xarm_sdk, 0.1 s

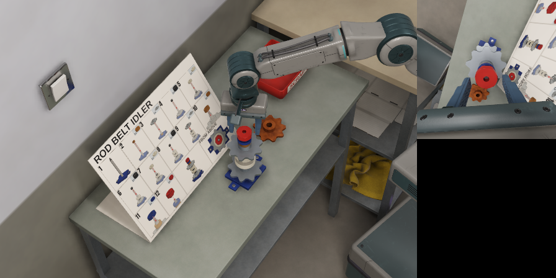R 434 512 197, 1 0 -100, 76 65 0, 56. Camera -399 1219 1621, 49 -35 -80, -64 -76 -6
arm.set_servo_cartesian([433.8, 511.6, 197.0, 179.7, 0.2, 130.8])
arm.set_gripper_position(435)

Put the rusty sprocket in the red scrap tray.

arm.set_servo_cartesian([445.5, 489.1, 190.7, 179.7, 0.2, 123.3])
